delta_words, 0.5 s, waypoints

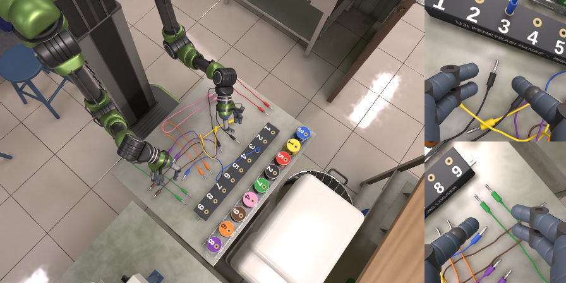R -166 1185 261, 17 91 -38, -96 7 -26, 35, tips 0 -27 146, 12 26 146, -12 26 146. L 109 1240 514, 38 87 -31, -46 -11 -88, 36, tips 0 27 145, 12 -26 146, -12 -26 146. Base. Camera 1369, 1 94 33, 100 -1 0

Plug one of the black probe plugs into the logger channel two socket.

R down 1 tipaway 0t500500500i500501500m500500500 L left 38 down 73 away 18 tipaway 4 cw 26 tipright 33 open 1t500500500i500500500m500499500 B501499500
